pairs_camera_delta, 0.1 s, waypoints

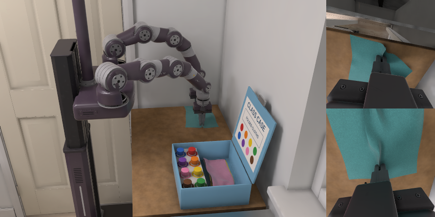R 212 79 1885, 1 87 49, 100 -5 8, 2. L 203 -6 2036, 1 87 50, 100 -6 8, 3. Base. Camera 1009, -1 -87 -49

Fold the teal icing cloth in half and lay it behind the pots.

R: position x=-1 y=+2 z=+0 rotation rx=-0.2 ry=-0.1 rz=+0.2 grip=+3 | L: position x=-3 y=+4 z=+1 rotation rx=-0.1 ry=-0.3 rz=+0.9 grip=+3 | base forward=+0 left=+0 turn_left=+0.0
